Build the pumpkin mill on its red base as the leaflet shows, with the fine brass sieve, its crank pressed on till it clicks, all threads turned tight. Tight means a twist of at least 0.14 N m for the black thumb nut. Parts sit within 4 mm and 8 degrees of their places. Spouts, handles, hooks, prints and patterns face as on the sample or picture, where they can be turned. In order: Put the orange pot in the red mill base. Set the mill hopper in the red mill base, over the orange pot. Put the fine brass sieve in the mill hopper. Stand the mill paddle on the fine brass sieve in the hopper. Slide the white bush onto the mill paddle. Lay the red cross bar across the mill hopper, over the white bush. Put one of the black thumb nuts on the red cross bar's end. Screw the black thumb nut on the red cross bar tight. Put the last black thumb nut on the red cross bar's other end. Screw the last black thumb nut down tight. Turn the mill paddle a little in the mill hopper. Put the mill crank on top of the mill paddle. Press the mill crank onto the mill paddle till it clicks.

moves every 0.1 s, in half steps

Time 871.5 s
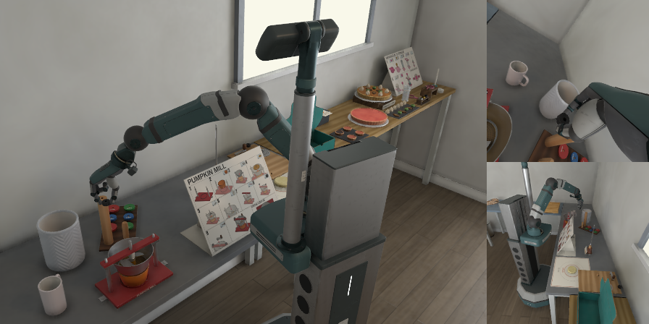C529 R399700542500600500401500490010t514530624i515564625m507545563e511621557

R515500386499482502500
R520506387499482502500
R522520390500482500500
R523536397500482500500
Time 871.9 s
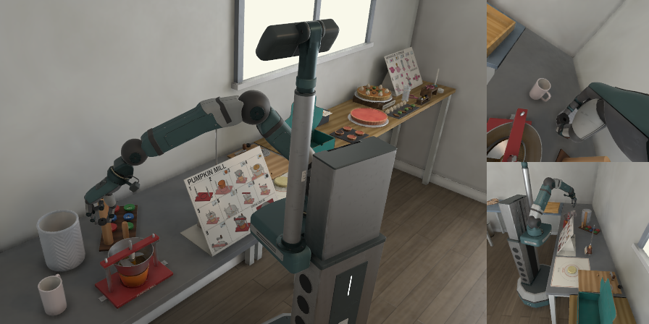C529 R402702519500600500403500476010t514530624i515564625m507545563e511622549

R521556417500486500500
R516566440500490500500
R510558467
R506542485
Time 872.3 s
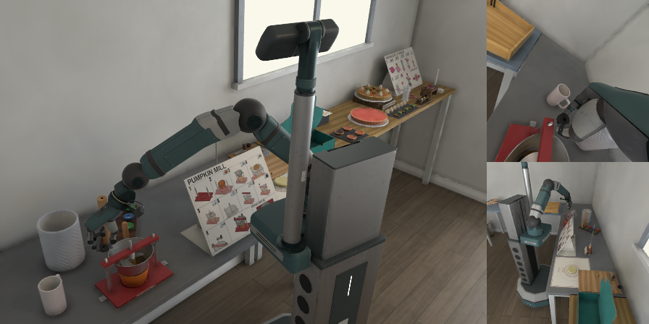C529 R405714506500600500405500468010t514530624i515564625m507545563e508626544

R503522495
R501508498500500500500
hold
hold
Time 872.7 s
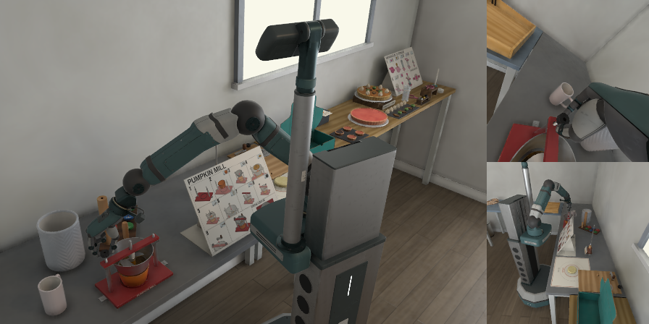C529 R406717505500600500405500468010t514530624i515564625m507545563e507627543

R502502501495506501500
R502508501492510502500
R501514503
R501518503498502499500
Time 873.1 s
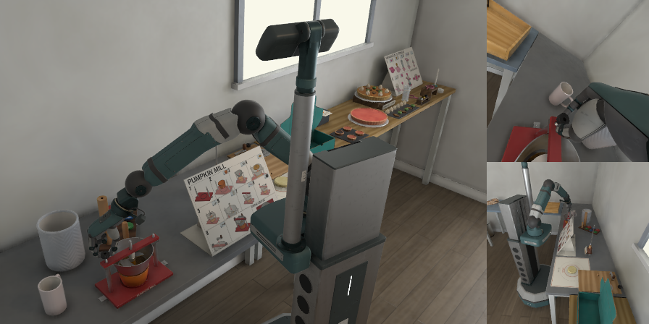C529 R406719505499600497404498472010t514530624i515564625m507545563e507627544

R500518500t502511497
R500514500
hold
R502502501
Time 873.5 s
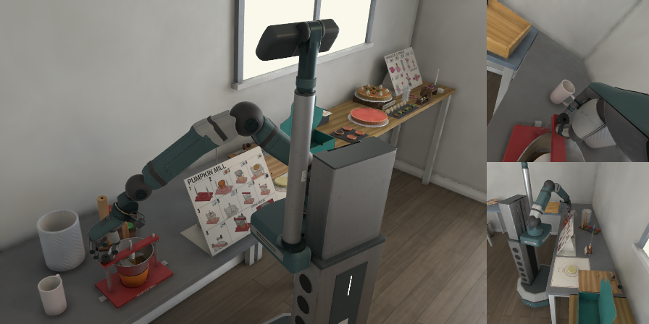C529 R406722505500600496404499473010t515530624i515564625m507545563e506628543

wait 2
Rt501506499i501494499
Rt500499500i500499500
Rt500498500i500502500
Rt500496500i500504500
Rt500490500i500510500m500500502
Rt500486500i500515499m500500506
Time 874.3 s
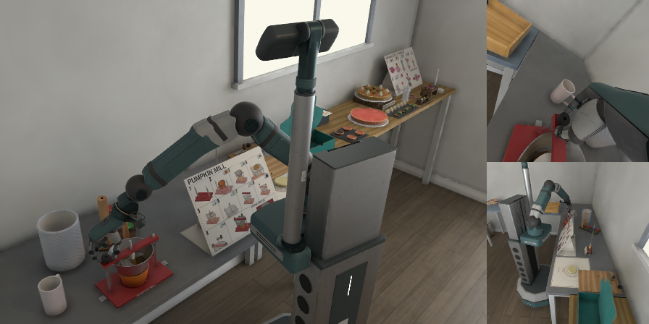C529 R406722505500600496404499473020t515523624i515572626m507545564e506628543

Rt500489500i500510499
Ri500505500m500500506
Rm500499505
Rm500499505
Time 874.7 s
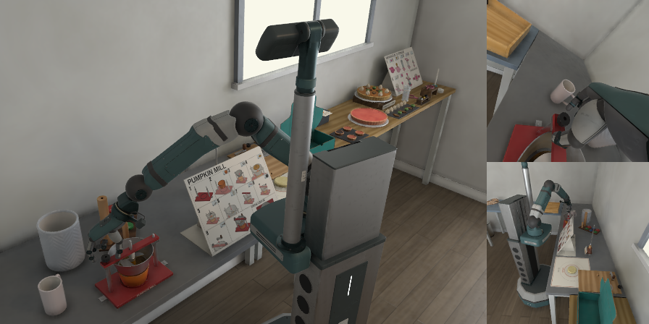C529 R406722505500600496404499473032t515514624i515580626m507544572e506628543

R502500501501500498500i500499500
R506498501504496493500
R509496501509494489500
R511494502509492489500
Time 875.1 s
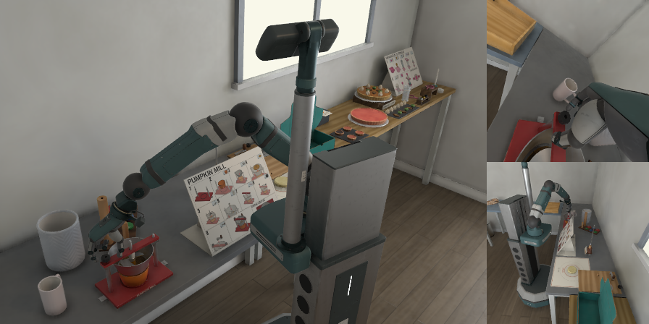C529 R407722506505600501405505470032t515514624i515579626m507544574e506628543

R512496503507494492500
R511498502503498495500
R508500509
R506500522500504500500
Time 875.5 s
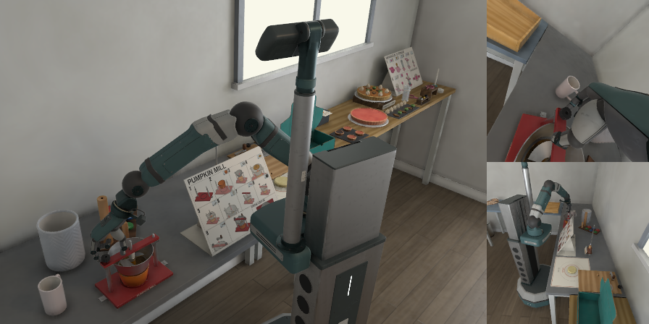C529 R409721507508600503406509469033t515514624i515582626m507544574e506628543

R512500528
R522500526i500496500
R528500516i500494500
R531500502i501492499
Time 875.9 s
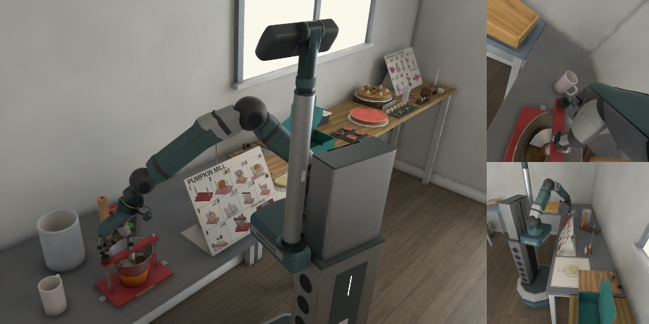C529 R413721512508600503405508470033t515514624i514581625m507544574e509625545

R530500488500498500500
R523500476500494500500i502495500
R511500469
R496502467501494498500i501501501
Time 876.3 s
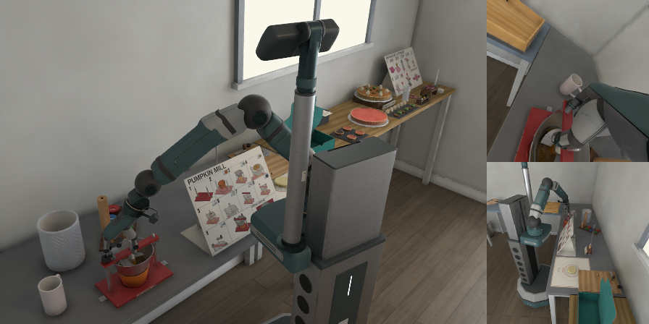C529 R417721507508600503406508467029t515514624i515573625m507544574e512623544

R483502474i501504500
R475502483i500506500
R470500496500502500500i500507500
R469500510499504502500i499507501
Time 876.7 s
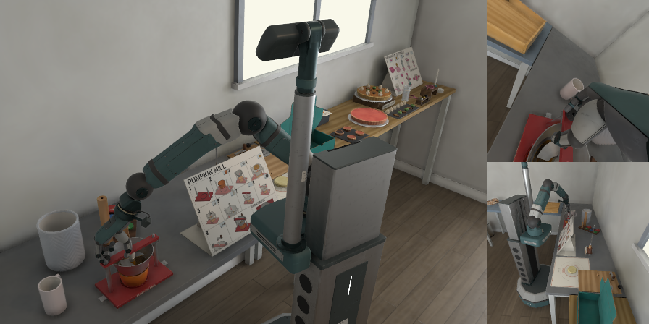C529 R412721504509600503406509466030t515514624i517576625m507544574e508626542

R477500524499506502500i498507501
R488500532500506500500i498504500
R503500534500506500500i498501500
R515500530i499498500
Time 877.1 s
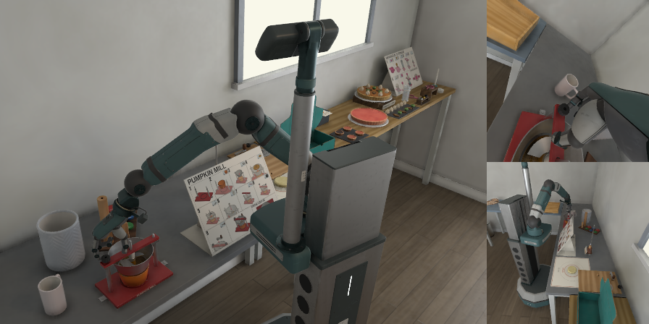C529 R410721509508600502405508470035t515514624i515586625m507544574e507627544

R525500521i499495500
R530500508i500493500
R531500495501498498500i501492500
R525500480501494498500i502492500
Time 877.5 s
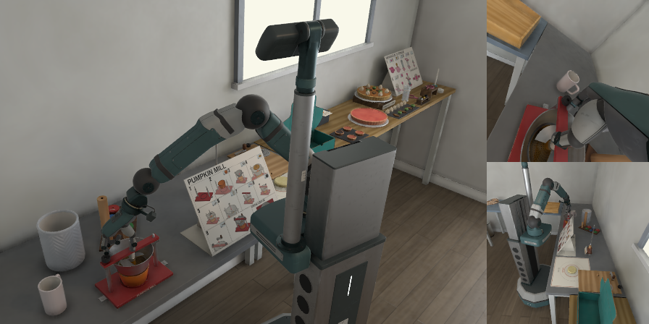C529 R416721511509600503405509470032t515514624i513579625m507544574e511623546

R513498470500494500500
R501498466500494500500i502499500
R488500470i501502500
R477502480500498500500i501504500
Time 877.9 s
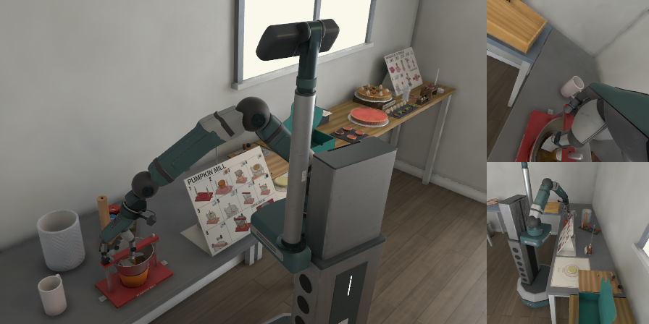C529 R416721505509600503406509466028t515514624i516572625m507544574e510624543

R471500490i500507501
R467500504500502500500i499509501
R473500519500504500500i499509501
R485502530500506500500i498505500
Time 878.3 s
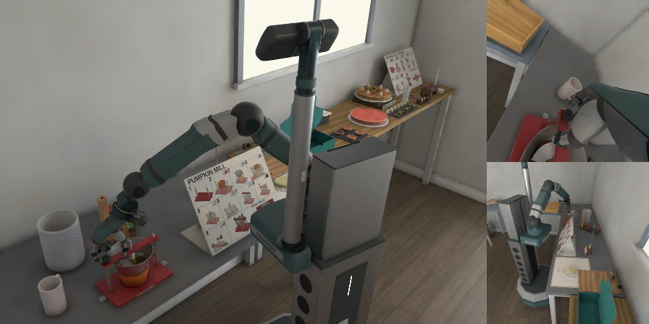C529 R410721506509600503406509467033t515514624i516582626m507544574e507627543

R499500534499506502500
R511500532500506500500i498498500
R514500524i499496500
R509500512i500494500
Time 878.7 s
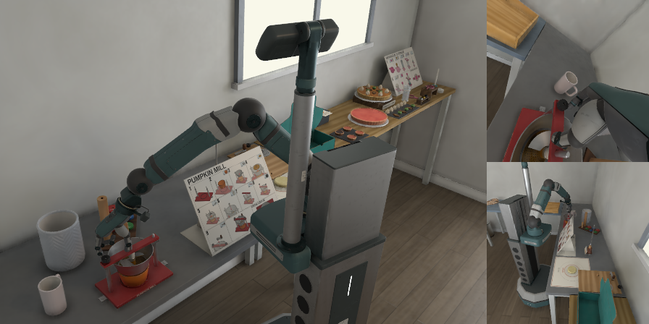C529 R412721511509600503405509470034t515514624i514584626m507544574e508626545

R502500504i501494500
Ri501494499
Ri501494499
hold
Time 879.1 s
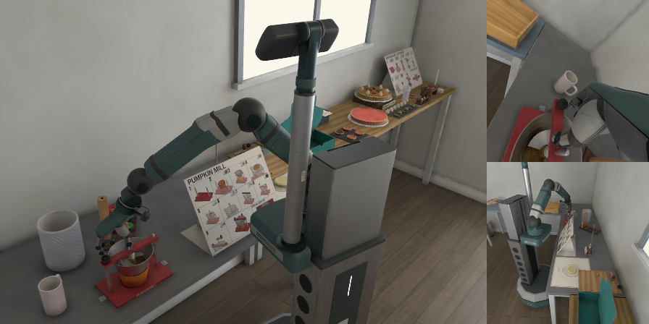C529 R412721511509600503405509471032t515514624i515579625m507544574e508625545

Ri501496500
hold
R508498498
R522498499
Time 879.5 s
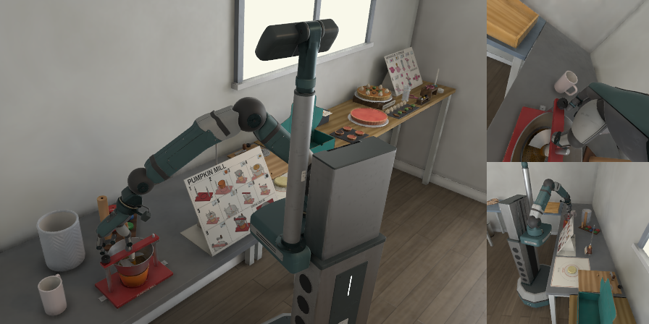C529 R413721511509600503405509470031t515514624i515577625m507544574e509625545

R528498496500498500500
R527500486500496500500
R519500476500494500500i501500501
R508502470500494500500i501502501
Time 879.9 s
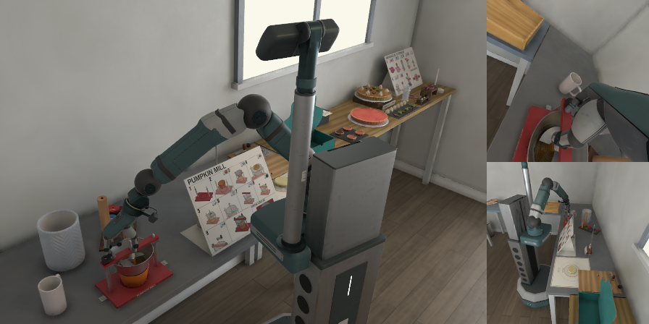C529 R417721508508600503406509468030t515514624i515575625m507544574e512623545

R494500471500496500500i501503501
R482500476500496500500i500504500
R475500483500498500500i500506500
R471500495500502500500i499507500
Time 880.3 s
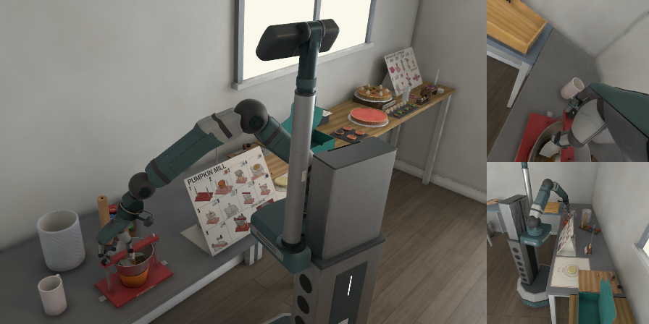C529 R414721504508600503406509466030t515514624i517576625m507544574e509625543

R475500504i499507500
hold
R497500505i498503500
Ri498501500
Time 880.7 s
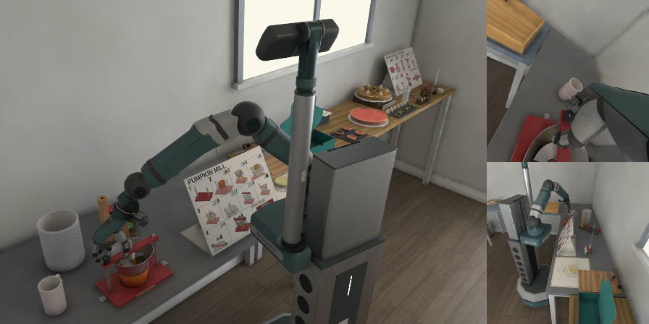C529 R411721504508600503406509467033t515514624i515582626m507544574e507627542

hold
Ri499499500
Ri499498500
Ri500497500
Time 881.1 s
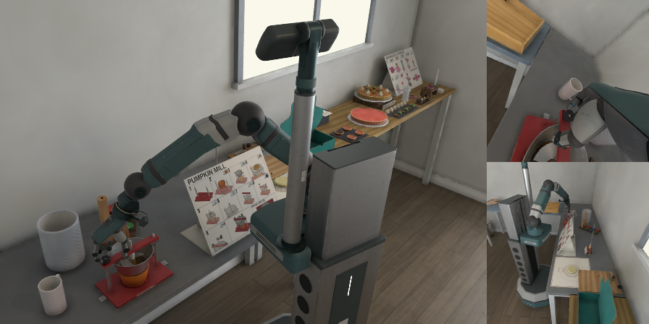C529 R411721504508600503406509467033t515514624i514582626m507544574e507627542

R496500507
R491500516500504500500i500496500
R491500523
R497500529500504500500i500495499
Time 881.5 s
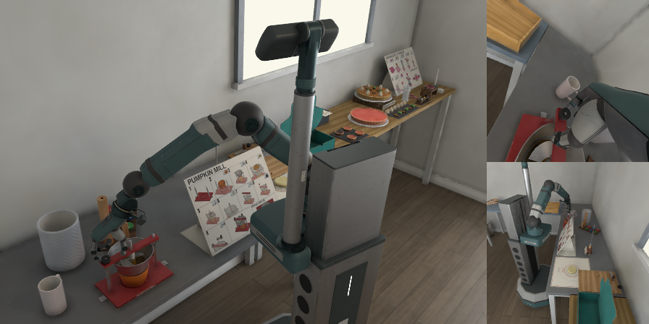C529 R410721506508600503406509468033t515514624i515582626m507544574e507627543

R507500527500504500500
R516500523500504500500i500494499
R516500516i500493500
R510500510i501491500
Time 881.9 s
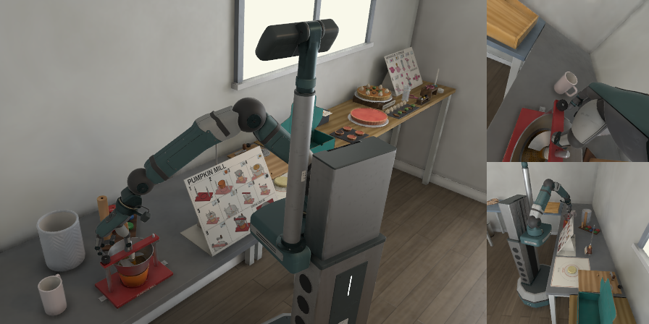C529 R412721511508600502405508470034t515514624i514583625m507544574e508625545

Ri501491500
Ri502492500
hold
hold
R510500499i501499500
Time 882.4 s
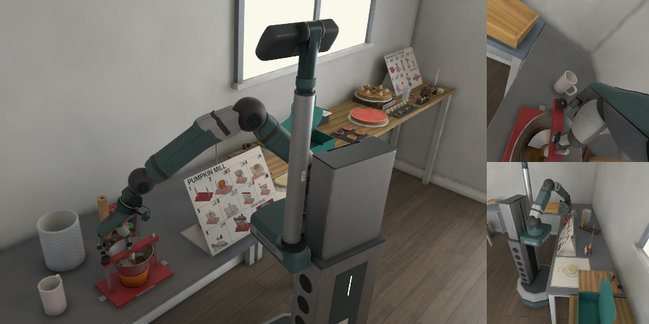C529 R412721512508600503405509471030t515514624i515575625m507544574e509625545

R522500499
R527498493500498500500i501499500
R527500486501496498500i501497500
R519500476501494498500
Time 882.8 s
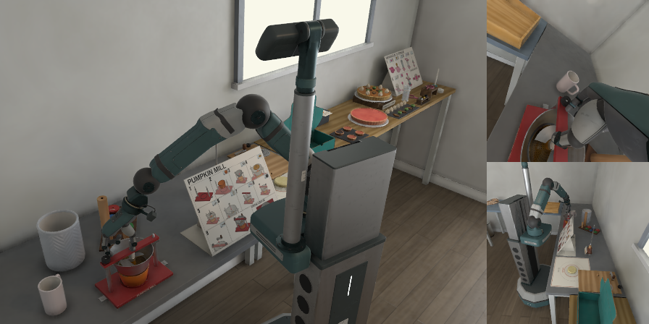C529 R416721511508600503405509469030t515514624i515576625m507544574e511623545

R509500473500494500500i501500500
R502500480i500502500
R501500491
Ri499503500
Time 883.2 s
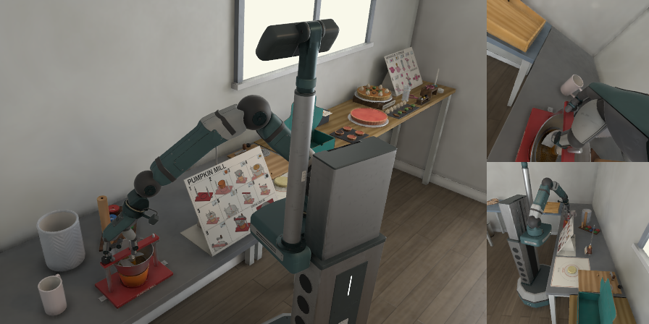C529 R417721507508600503406509467030t515514624i516576625m507544574e512623544

Ri499504500
Rt500504500i499498500
R504500500t501505500i500496500
R511500502500498500500t501505500
R516500500506488506500t500505500i500497500
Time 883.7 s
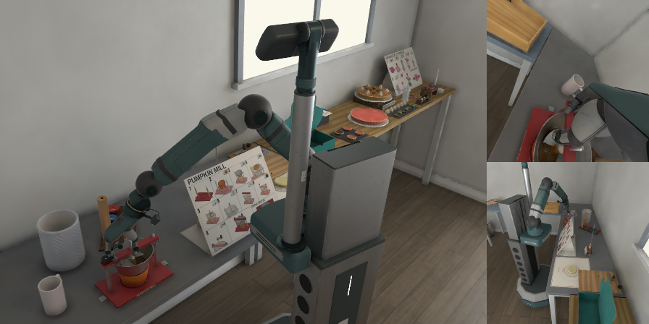C529 R419721507508600504407508465024t515519624i515573625m507544574e512622544

R516500500512474512500t500502500i500498500
R504500489517466515500t501512498i501488498m500500498
R487502474518462513500t500502500i500498500m499500500
R469502473520462514500t501512498i501489498m500500498
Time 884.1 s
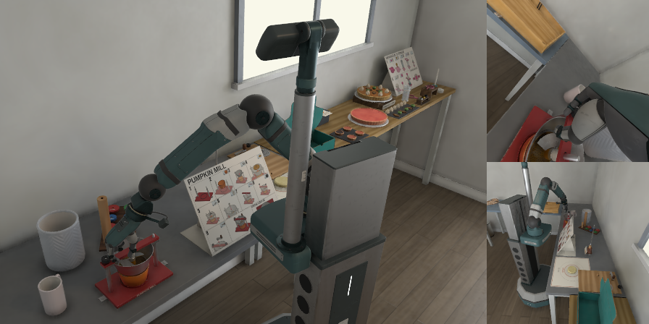C529 R418722504495599517418505443014t516526624i516566625m506543573e513622543

R459502483520462517500t499496501i499506501m500500501
R455506497520462530500m500500501
R455510511519464543500
R470508512512476535500
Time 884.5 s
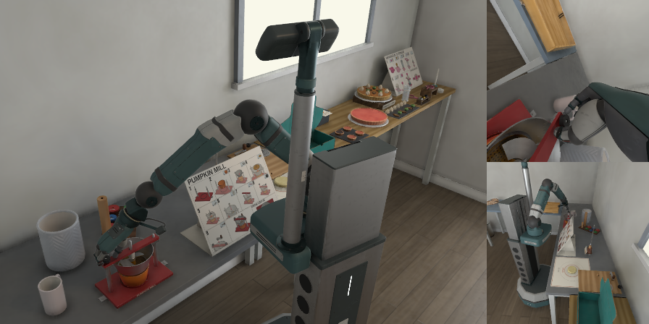C529 R407723505467591526435498424019t515523624i515571625m506543574e510625542

hold
hold
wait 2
Rt500504500i500497500
Rt500506500i500495500
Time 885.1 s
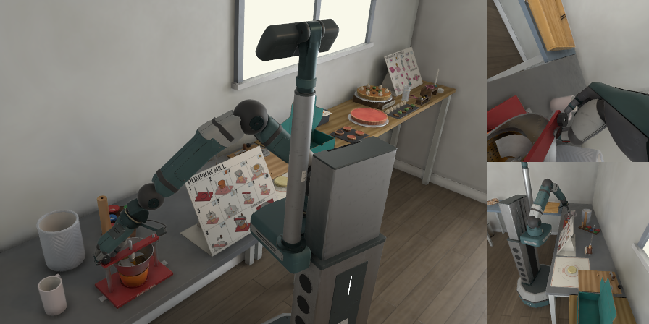C529 R406723505463589526437496423019t515523624i515571625m506543574e509626542

hold
Rt501505500i500495500
Rt500504500i500495500
Rt500504500i500495500
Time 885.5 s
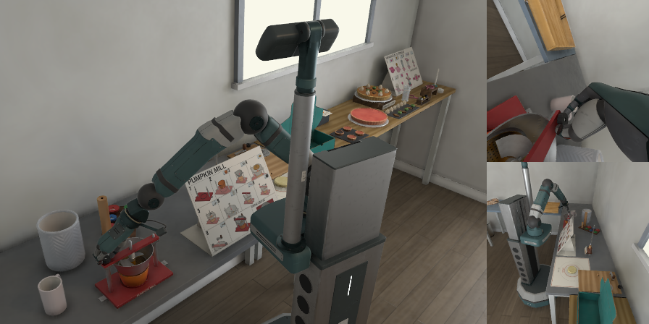C529 R406723505464589526436496423011t515529625i515566626m506543574e509626542

Rt501511497i501489497m500500499
Rt503526490i504474490m500500497
Rt505539481i507463480
R497500501496506495500t506539481i508463480m500500497
R497498501492512491500t506540480i508461479m500500497
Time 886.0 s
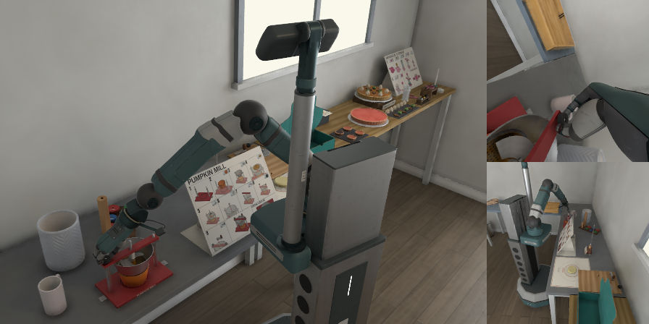C529 R406723505466591525434496425008t514531624i515563625m506544571e509626542

R496498502487518486500m500500497
R496498502484524484500m500500497
R495498504481526484500
R495498504481528484500i507462480m500500497
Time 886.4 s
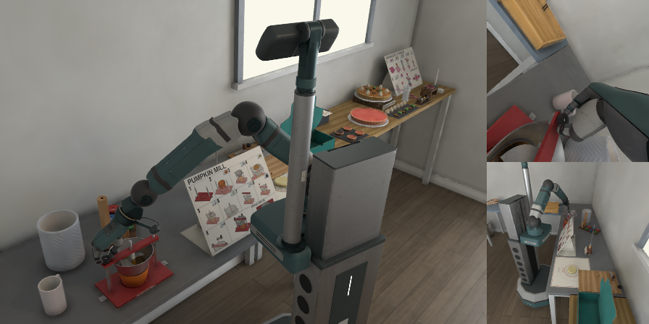C529 R406723505481596518422496438008t512530624i516563625m506544567e508627542

R497498505480530486500
R496498507479530488500
R496498507481530489500t511541479i507463480m500500497
R496498507483528490500
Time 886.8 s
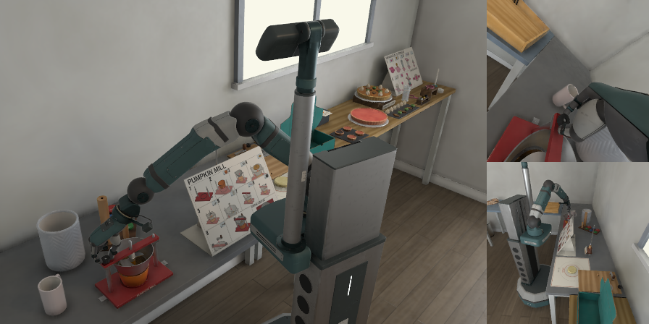C529 R406723505493600506410497457007t510531624i516563625m506544564e507628542

R498498508483524493500
R498500508487518495500t513540479m500501499
R499500506492512498500
hold
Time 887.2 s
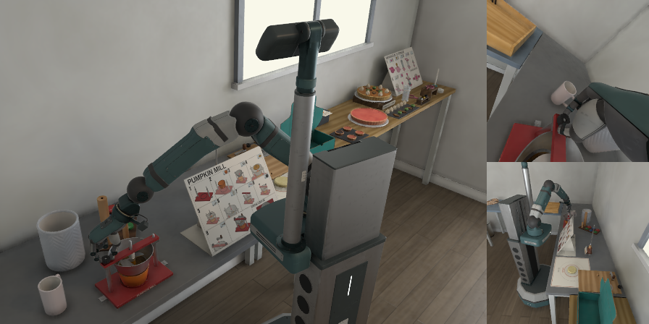C529 R406723505497600499405496468008t511531624i516563625m506545563e506628543

hold
R499500506497508498500
R499500506489516496500
R499500506484522495500
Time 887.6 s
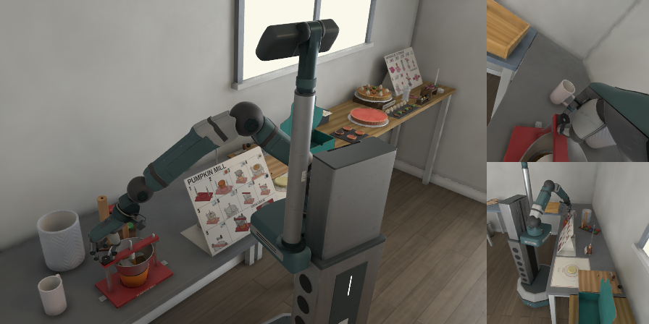C529 R406723505498600494403497476008t511531624i516563625m506545563e506628543

R499500509481526496500
R499500509479528497500t513541479
R501500510478528499500
R501500510481524501500
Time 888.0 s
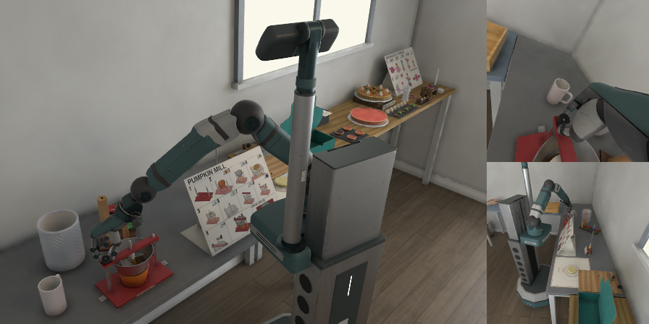C529 R406723505498598479400496495008t511531624i516563625m506545563e507627544

R501500510484518500500
R500500507491512499500
hold
Rt515541479
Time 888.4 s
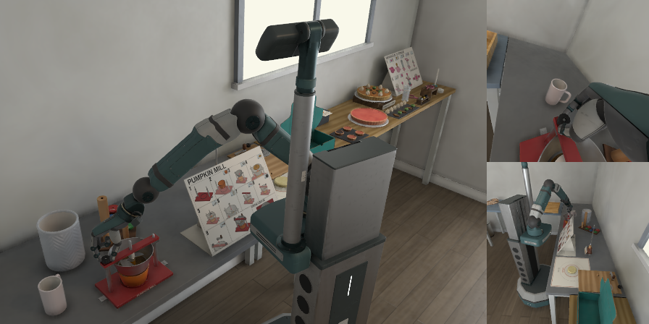C529 R406723505496596474400497502008t511531624i516563625m506545563e507626545

hold
hold
R500500507493510500500
R501502510483518502500
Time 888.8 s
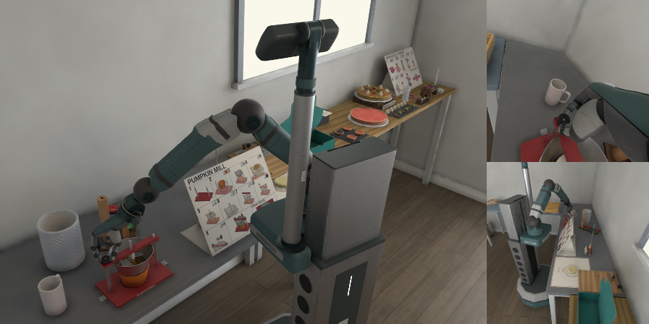C529 R406723505495595470400497506008t511531624i516563625m506545563e508626545

R503502511477524503500
R503502511475526504500t516541478i507463480
R503504511474526505500
R503504506475522507500
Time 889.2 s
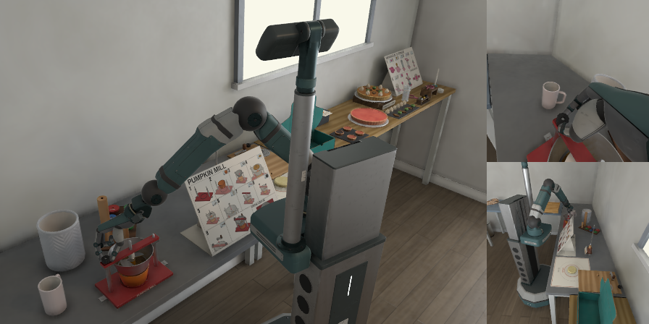C529 R406723506486588455403497524007t511532623i516564625m506545563e509625546

R501502505486512504500
R500502504495506501500t517539479
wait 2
Rt514530488i505470487
Rt505511497i501489497
Rt500499500i500501500
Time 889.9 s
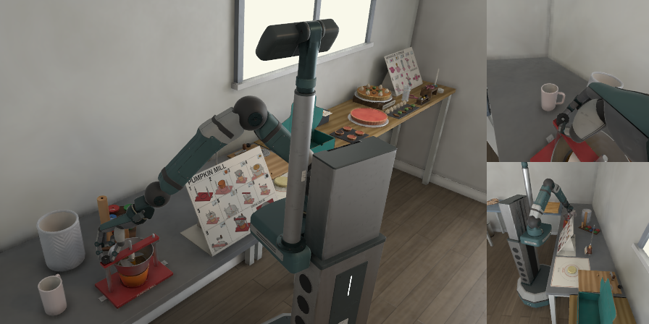C529 R406723506483586452404497528007t511532623i516565626m506545563e509624546

Rt500497500i500503500
Rt501495500i500504500
Rt503486500i500511499m500499505
Rt505485501i500508500m500498507
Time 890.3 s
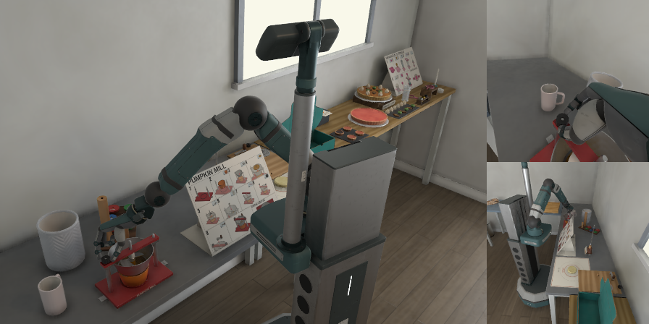C529 R406723506483586452404497528015t511527623i516570626m506544563e509624546

Rt505490501i500504500m500498508
R501496503t503498501m500500506
R500484500m500501505
R501466503t500502500
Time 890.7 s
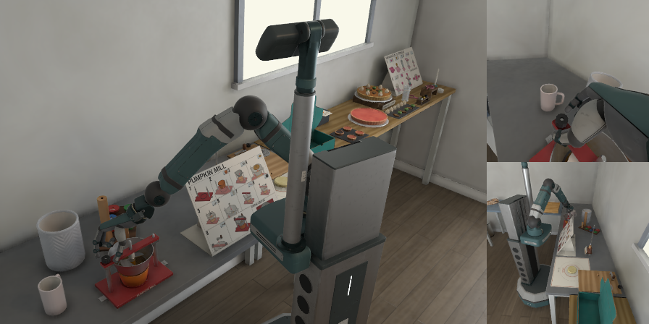C529 R406722507483586452404497528026t515518624i516574626m506543572e510624546

R508446514
R514432531500504500500t500501500
R525432556501508498500
R535442578501510498500
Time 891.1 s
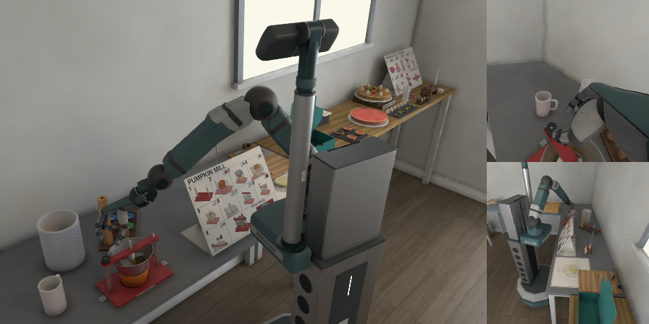C529 R408710511482586452405497531025t515519624i516574626m506544574e518617551

R541452589503512499500
R542458594503514499500
R541462596501516498500
R543464597502516497500
